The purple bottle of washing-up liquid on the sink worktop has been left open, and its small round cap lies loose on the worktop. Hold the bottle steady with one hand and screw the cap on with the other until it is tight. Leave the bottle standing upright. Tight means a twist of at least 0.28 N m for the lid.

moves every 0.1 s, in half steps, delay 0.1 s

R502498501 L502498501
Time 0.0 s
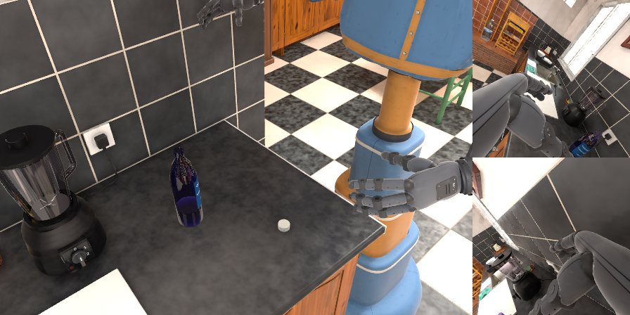C540 R485606537466538414406497535096t517487622i529606624m506607625r482607621e585610614 L557622385428528563566499575096t517513622i529394624m506393625r482393621e651614436

R502500501 L502500501
R504508502e505518487 L502506501e501510498
R503520503e511536479 L503518503e503522499
R502528501e508546480 L504530502e503534499
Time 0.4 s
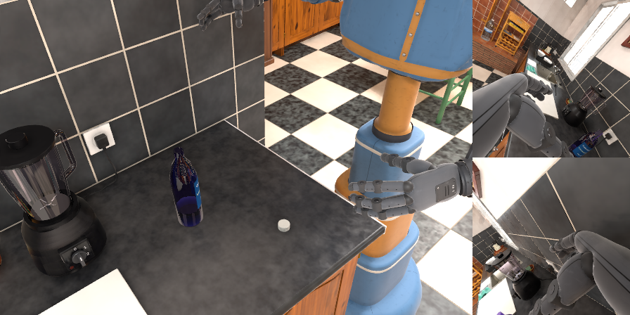C540 R485608537466539414407497535096t517487622i529606624m506607625r482607621e586612613 L557624385428528563566499575096t517513622i529394624m506393625r482393621e651615436

R502536501e506550481 L502536501e501538498
R502546501e510552480 L502544501e501540498
R501548503e509548482 L502546501e501540498
R503544503e508546486 L501546503e500540500
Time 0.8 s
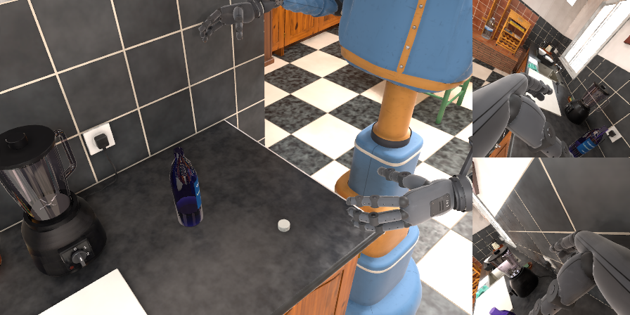C540 R485617537466539414406497535096t517487622i529606624m506607625r482607621e588622609 L557634385428528563566499575096t517513622i529394624m506393625r482393621e652623436

R503540503e505546489 L501540503e500540500
R502538501e502546490 L501538503e500540500
R502536501e499544491 L502536501e501540498
R502536501e501544492 L502536501e501540498
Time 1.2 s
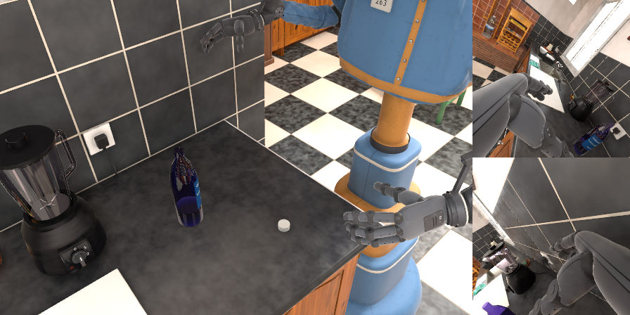C540 R485628537466539414406497535096t517487622i529606624m506607625r482607621e590635606 L557645385428528563566499575096t517513622i529394624m506393625r482393621e652634435

R501538503e502544490 L502538501e501540498
R501536503e502544490 L503536503e501540498
R502538501e502544490 L503536503e500540500
R502538501e503544493 L502538501e500540500
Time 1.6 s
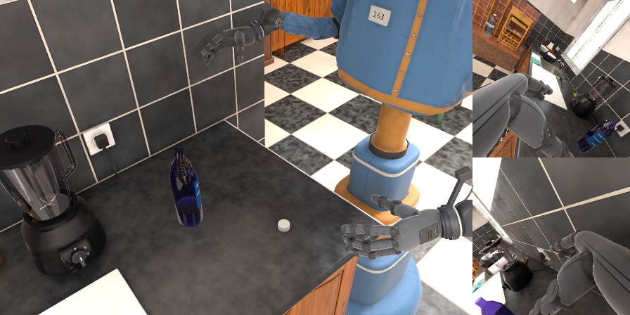C540 R485636537466538414406497535096t517487622i529606624m506607625r482607621e590642604 L557652385428528563566499575096t517513622i529394624m506393625r482393621e652641435

R501540503e503544493 L502540501e501540498
R501538503e501544492 L502538501e501540498
R504536502e501544492 L502536501e501540498
R504538502e504544491 L502538501e501540498
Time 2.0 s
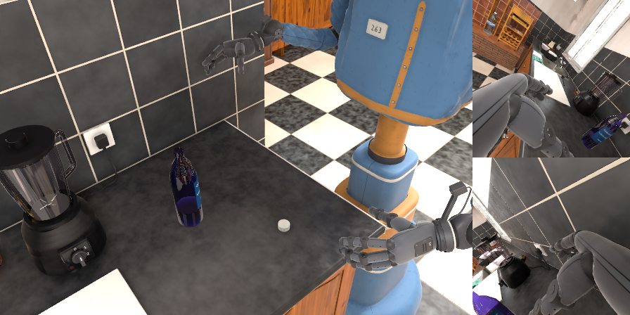C540 R485646537466539414406497535096t517487622i529606624m506607625r482607621e591654602 L557663385428528563566499575096t517513622i529394624m506393625r482393621e653652435

R502538501e502544490 L501538503e500540500
R502538501e502544490 L501538503e500540500
R501536503e503544488 L502536501e501540498
R501530503e498544488 L504530502e503540497
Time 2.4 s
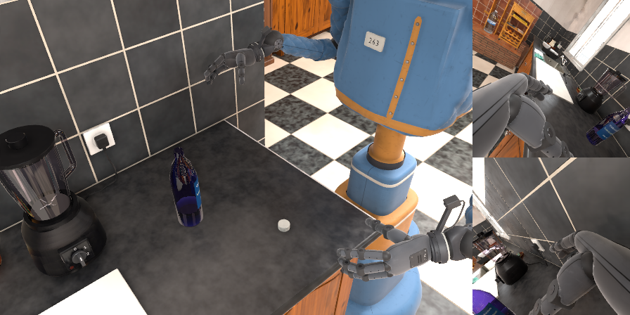C540 R485654537466539414406497535096t517487622i529606624m506607625r482607621e592661601 L557671385428528563566499575096t517513622i529394624m506393625r482393621e653659435

R502520501e496542488 L504520502e503536497
R502510501e498526488 L502510501e502522496
Re501510492
hold
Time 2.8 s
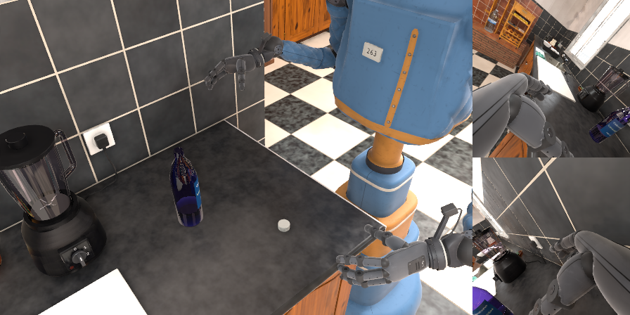C540 R485658537466538414406497535096t517487622i529606624m506607625r482607621e592670598 L557675385428528563566499575096t517513622i529394624m506393625r482393621e654667434

L501498503
hold
hold
R497500490t500501500r500497500e487500505 L495500513495500496500t500496501i500504501m500505500r500505500
R492502477503498499500t500508502i500496501m500497500e472500510 L487502525489502489500t500490502i499510501m500511500r501511500
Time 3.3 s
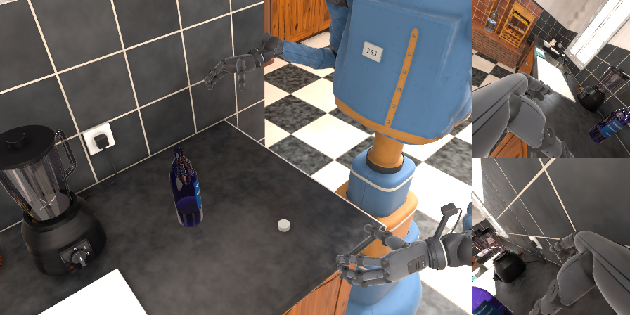C540 R485658537466539414406497535096t517487622i529606623m506607625r482607621e592670598 L557675385428529563566499575096t517513622i529394624m506393625r482393621e653666434

R487504464503496499500t500501501i500498501m500498500r500498500e458502508 L480504539481504483500t500490501i499511501m500512500r501512500
R482506454503494499500t500501500m500498500e452506495 L473504545476504479500t500489501i499512500m500512500r501512500
R480508449505494498500t500498500m500499500e454512475 L471506551477502477500t500489500i499511500m500512500r501512500
R481506447505496498500e459514464 L471506551477502477500t500489500i499512500m500512500r501512500
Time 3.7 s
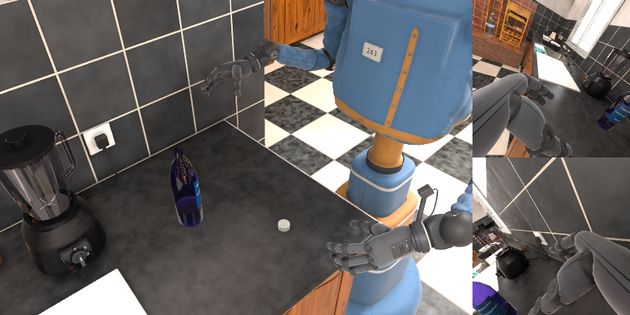C540 R481660528470541414405497532096t517490623i529604624m506605625r482604621e584670599 L552677393435548559568501574075t517500624i528408625m506408625r483408621e655667436

R483506447505496498500e461512462 L471508551475504477500t500489500i499510500m500510500r501510500
R483506447505494498500e461510462 L471506551475504477500t500496500i500505500m500505500r500505500
R482506449505494498500 L470506552475504477500t500497500i500503500m500503500r500503500
R482506449504494500500 L470508552475504477500t500497500i500501500
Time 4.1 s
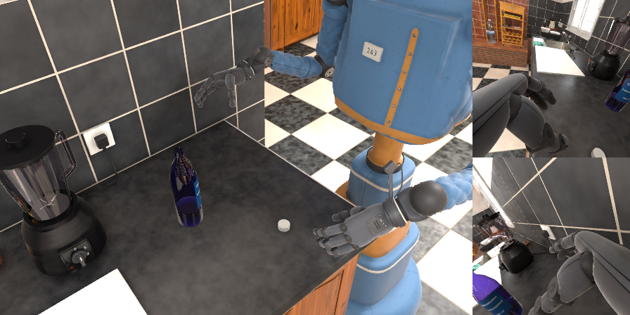C540 R477662514474545415404497528096t517490623i529604624m506604625r482604621e573673588 L544680406449571548570502571054t517490624i527419625m506419625r484419621e651668438

R482506449504494500500 L470508552477504477500t500494500i500504500m500502500
R482506449505496498500e458500470 L470508552477504477500t500499500i500501500m500501500
R483506447503496497500e455498473 L470508552475504477500t500495500i500503500m500502500
R480506449503494497500e453496477 L470508552475504477500t500501500i500498500m500499500e463488491
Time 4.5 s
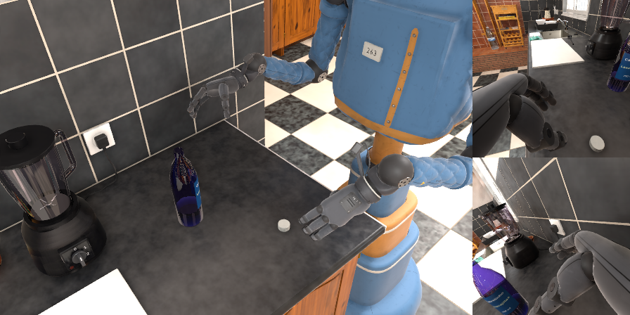C540 R473664504478548415403498524096t517490623i529604624m506604625r482604621e566674583 L539683415462585537572502569049t517486624i526422625m506420625r484420621e646668440

R480506449505494498500e456494471 L471508551475504477500m500499500e460484486
R483506447504496500500e462494465 L473512545475504477500m500499500e455482488
R485506448504496500500 L475514546477504477500e453480489
R482504449505494498500 L476514542477504477500e451476487
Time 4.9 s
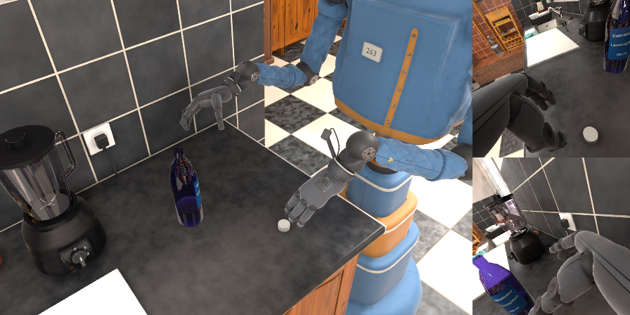C540 R468666492482551416402498520096t517490623i529604624m506604625r482604621e557673576 L532686425480596520574502567050t517486624i527420625m506420625r484420621e637665438

R482504449505494498500 L478516538475504477500e447474491
R483506447504496500500 L481520535477504477500e448478505
R483506447503496499500e463484463 L480536537483504482500
R485504448503494497500e454480475 L480552539491502490500
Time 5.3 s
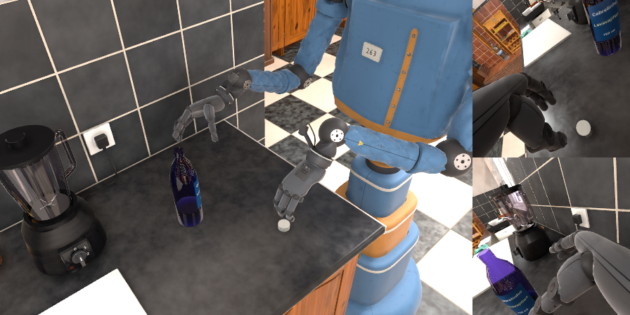C540 R464668480486555417401499516096t517490623i529604624m506604625r482604621e550671567 L527691433497600503576500565050t517486624i527420625m506420625r484420621e626660437

R485504457505496498500e462480478 L486556529
R490502468 L493552517498500499500
R495500476502498501500 L500542506
R498498484 L504528502
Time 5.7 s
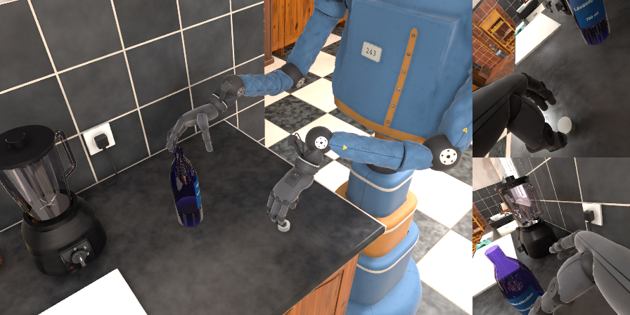C540 R460670470489557419401500513096t517490623i529604624m506604625r482604621e542666561 L524705438501600500577500564050t517486624i527420625m506420625r484420621e621661444

L504512500
hold
R502498501
hold
hold
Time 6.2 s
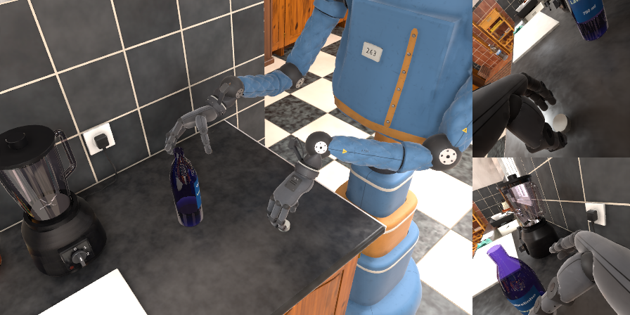C540 R460670469489557419401500513096t517490623i529604624m506604625r482604621e542666560 L524707438500600500577500564050t517486624i527420625m506420625r484420621e622661444

hold
R504496500 L503496499
R506494500 L504494500
hold
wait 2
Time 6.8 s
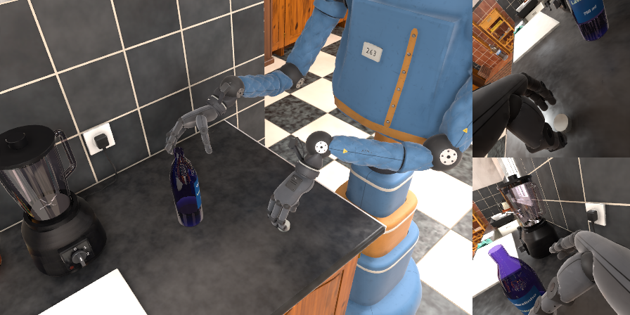C540 R460669469489557419401500513096t517490623i529604624m506604625r482604621e542666560 L525706438500600500577500564050t517486624i527420625m506420625r484420621e622661444

R501504487t500505501i499495501m500495500r500495500 L501502498t500499500i500501500m500501500r500504500
R500514474t500509503i500494502m500497501e486492486 L502508496t500490499i500505500m500503500
R498524458t500502501i500497500m500498500r500499500e480486481 L502514496t500498500i500502500m500502500r500502500
R493532449500500500500t500503501i500498500m500499500r500499500e477482471 L503520497t500492499i500505499m500503499r500501500
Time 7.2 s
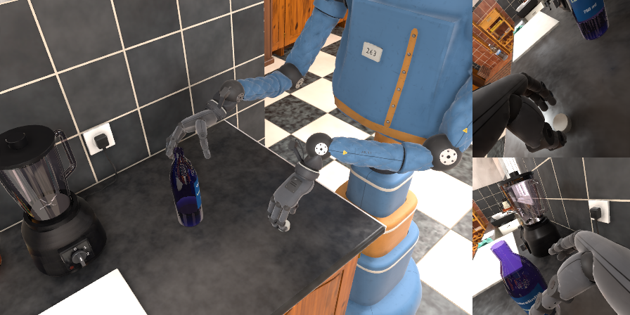C540 R460672465489557419401500513088t517495624i528600626m506601625r483600621e541666559 L525708437500600500577500564044t517482624i526422625m506421625r485423621e622661444

R495534444t500515502i499491502m500494500e472478467 L503522499t500502500i500501500m500502500
R496534446t501531502i499485501m500490500e472476467 L503522499t500501500
R495528455t500497499i501505498m500501500e483478463 L503516499
R497520464t500501500i501505499m500499500r500495500 L504514500
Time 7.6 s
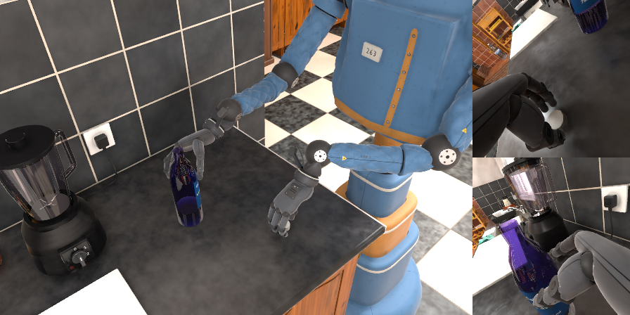C540 R458680453490557418401500513064t517510627i527588628m506594625r483600621e536661552 L525713437500600500577500564041t517482623i526424625m506424625r485423621e622662445

R500516474t499481497i501513496m500505500r500499500 L502510501
R501506483t500488497i501508497 L502504501
R500502494t500493499i501509498m500501500
Rt500506501i500503499m500497500r500497500
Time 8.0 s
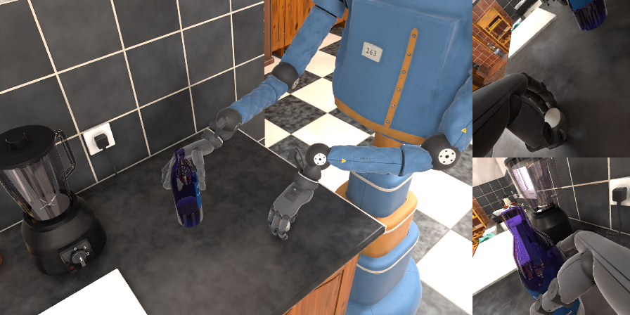C540 R457684448490557419401500513085t517495624i528595627m506599625r483598621e535659546 L525715437500600500577500564041t517482623i526424625m506424625r485423621e622662445

Rt500514502i500498500m500495500
R504496500t500517502i500494502r500501500
Rt500493499i500502499m500503500
Rt500488497i500504498
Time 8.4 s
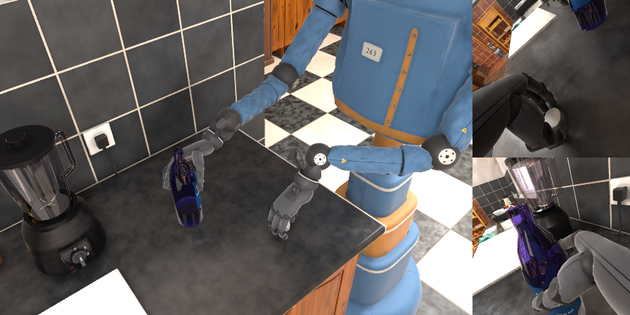C540 R458684448490557419401500513073t517505626i528596626m506594625r483597621e535659546 L525715437500600500577500564042t517482623i526424625m506424625r485423621e622662445

R501498503t501487497 L502500501
R499498502t500495498
Rt500499500 L504500502
R502496501t500502500
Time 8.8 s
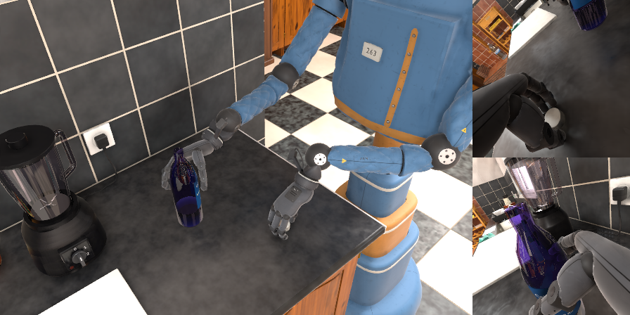C540 R457684448490557419401500513089t517493623i528599624m506598625r483598621e535659546 L525715437500600500577500564042t517482623i526424625m506424625r485423621e622662445

Ri500499500
Rt500501500 Lt500501500
Rt500505500i499494500m500496499r500495500 Lt500496500i500505500m500505500r500505500
Rt500506500i499494500
Rt500506500i499494500m500495500 Lm500505500r500505500
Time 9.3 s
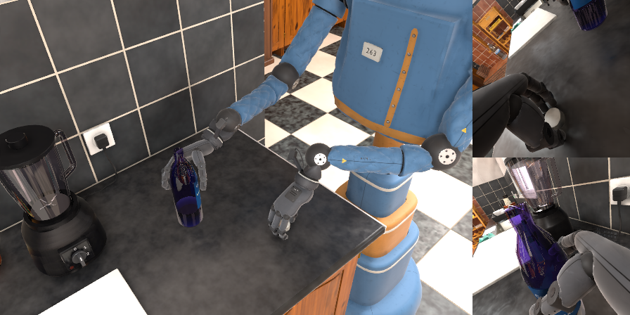C540 R457684448490557419401500513085t517495623i528597624m506598625r483598621e535659546 L525715437500600500577500564041t517482623i526424625m506425625r485424621e622662445

Rt500506500i499494500m500495500r500495500 Lt500496500i499506500m500505500r500505500
Rt500506500i499494500m500494500r500495500 Lt500496500i499506500m500505500r500505500
Rt500506500i499494500m500495500r500495500 Lt500496500i499506500m500505500r500505500
Rt500501500i499494500m500499500r500495500 Lt500496500i499507500m500505500r500505500
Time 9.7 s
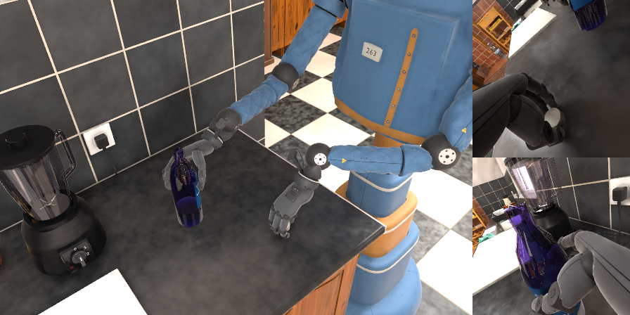C540 R457684448490557419401500513070t517503623i527589624m506591624r483591621e535659546 L525715437500600500577500564030t517478624i526430625m506432625r485431621e622662445

Rt500514500i499492500m500496500r501494500 Lt500501500i499507499m500505500r500505500
Rt501529498i499485500m500492500 Lt500493499m500502499r500505500
Rt502541494i498479498m500489499 Lt502479494i499511496m500504497
Rt502539494m500489499r500495500 Lt504465488i499517494m500507497
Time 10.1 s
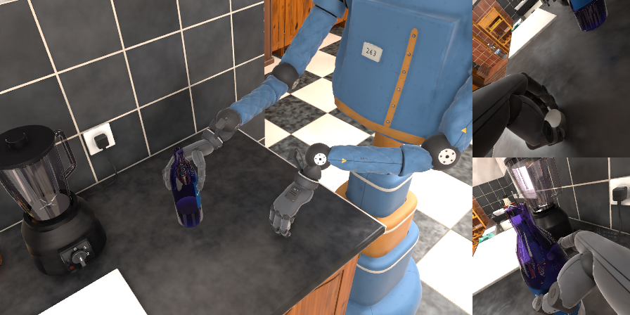C540 R457684448490557419401500513067t517505623i527587624m506590624r484586621e535659546 L524715437500600500577500564027t517478624i525434625m506435625r486437621e622662445

Rt503539493i498478498m500487499 Lt504464486i498520493m500509497r500501500
Li498522492m500512496r500502500
hold
Lt506467487m500513495
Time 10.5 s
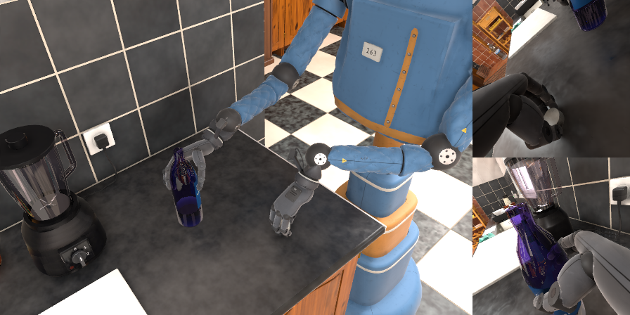C540 R457684448490557419401500513065t517507624i527587625m506590625r484586621e535659546 L525715437500600500577500564023t515473623i525433625m506433625r486440621e622662445

hold
hold
R504490502 L502478501500498500500
R508484501 L502452501499492502500
R523480501500496500500 L499420502497482503500
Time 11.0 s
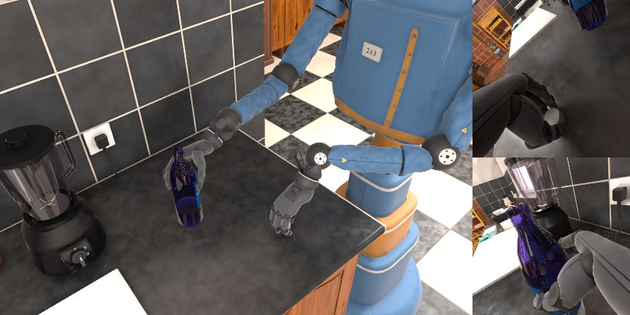C540 R457683448490558419401500513065t516507624i527587625m506590625r484586621e535659546 L525712437500600500576500565023t515473623i525433625m506434625r486441621e622662445

R543484500500492500500e499508523 L500400506495472502500
R565490499500490500500e503512534 L499390508495468502500t507467487
R580494500502488501500e515518532 L498388506493468501500e452468495
R587496499502488501500e525522528 L496390505493468501500e445450475
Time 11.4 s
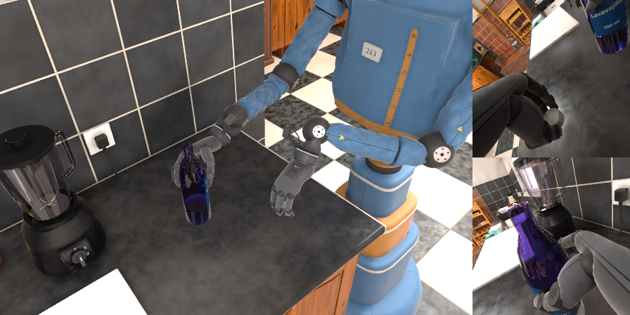C540 R468681448494558419400500507065t516507624i527587625m506590625r484587621e538663553 L524691438498600496560504580023t516473623i525433625m506434625r486441621e616658446

R588496497500486500500e527520524 L496390505495466502500e440438467
R588496495500486500500t505538493e526518521 L498390506495466502500e438428468
R581496497502488501500 L498394506495470502500e440424473
R557496498500490500500 L498424506495478502500e457442484
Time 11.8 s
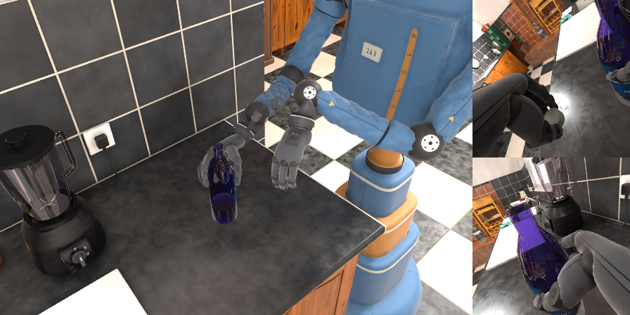C540 R485681447501558419400500498065t516507624i527587625m506590625r484587621e543666557 L523671438498600491541509591023t516474623i525433625m506434625r486441621e606648441

R532496500500494500500 L500458504497488501500e474464494
R520496499 L491470511499498502500e478448476
R520496499500498500500 L487470516e472398441
R520496499500496500500 L503478497498492499500e475372429
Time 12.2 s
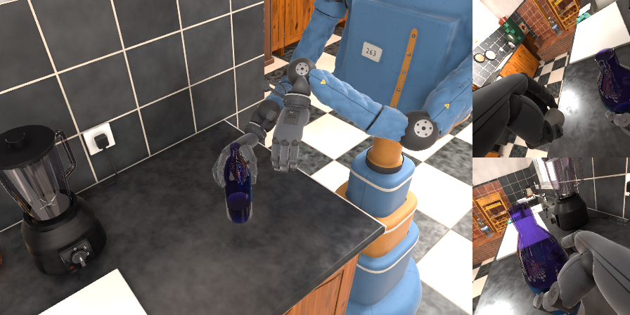C540 R494681447505559419400500494065t517507624i527587625m506590625r484586621e546668559 L522659440497599489532511594023t516474623i525433625m506434625r486441621e599637436

R519496501500496500500 L515480485499486497500e486406455
R519494501 L510478491501490498500e490454487
R520494499500498500500 L504476502500492500500e491474501
R520496499500496500500 L502476505500492500500e491480505
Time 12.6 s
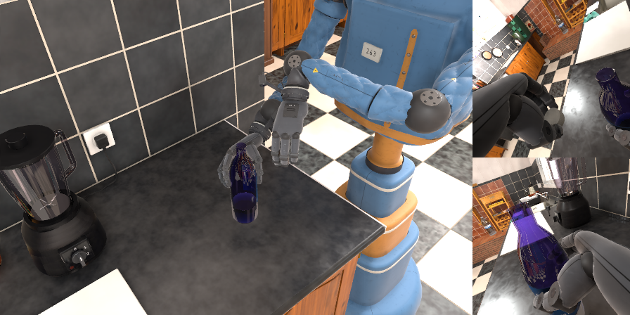C540 R498681447507559419400500492065t517507624i527587625m506590625r484586621e547669560 L522655439499599487525513596023t516474623i525433625m506434625r486441621e595617427

R523496501500496500500 L495472507499490502500e485468509
R539496501502494501500 L478456517497480503500e462432534
R548500500502494501500 L464448530495472502500e447416565
R539504501500494500500 L456464538495472502500e450432585
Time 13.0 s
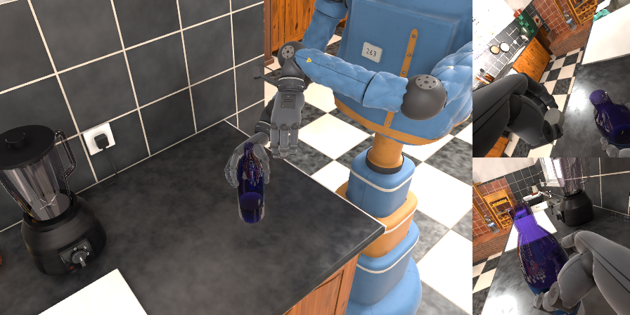C540 R504681447509560420401500488065t517507624i527587625m506590625r484586621e548670561 L520648440499599486515514598023t516474623i525433625m506434625r486441621e591608430

R525508502 L457490536495478502500e457468593
R513508501 L467506528497488501500e474496574
R507506499 L482512517499494502500e485506548
R503502499 L493514506
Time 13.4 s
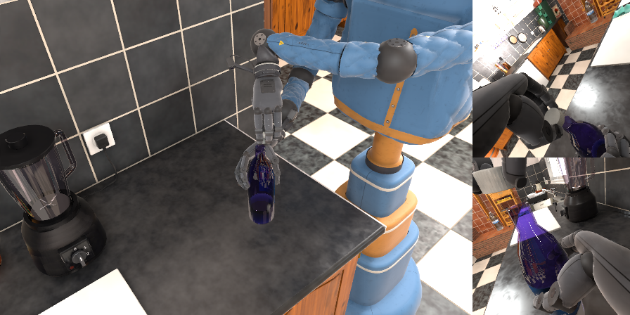C540 R509684447512559420401500486065t517507624i527587625m506590625r484586621e551671562 L510645448501599483498517599023t516474623i525433625m506434625r486441621e581600450

L501512503
R502500501
hold
L503498499
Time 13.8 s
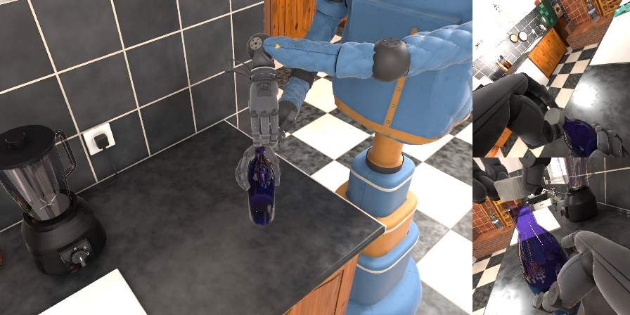C540 R509684447511559420401500486065t517507624i527587625m506590625r484586621e551671563 L509648449501598483497517598023t516474623i525433625m506434625r486441621e581601451

hold
hold
hold
hold
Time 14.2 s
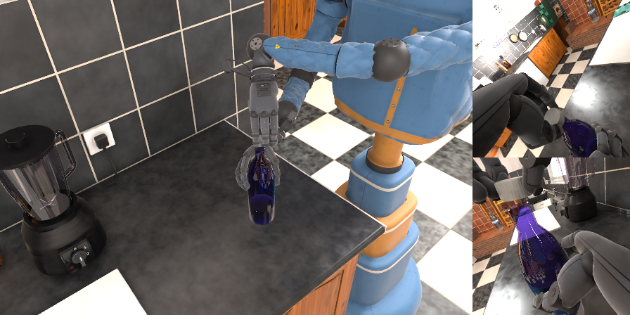C540 R509684447511559420401500486065t518507624i527587625m506590625r484586621e551671563 L509648449500598483498517598023t516474623i525433625m506434625r486441621e581601452

L504496500t507466487
L505496498
L505496498
hold
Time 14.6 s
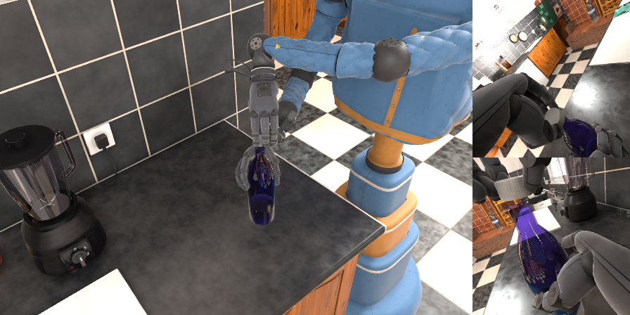C540 R509684447511559420401500486065t518507624i527587625m506590625r484586621e551671563 L509648449500598483498517598023t518474623i525433625m506434625r486441621e581601451

hold
R504500500
L505502498
L506506496
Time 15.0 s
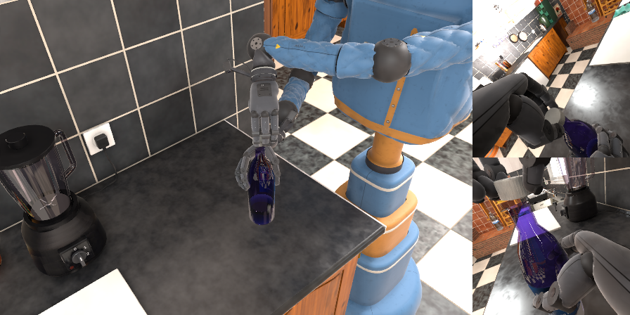C540 R509684447511559420401500486065t518507624i527587625m506590625r484586621e551671563 L509648449500598483498517598023t519474623i525433625m506435625r486441621e581601451

L504508495t504466487m500512495
L503506497
L503504497
L505502493
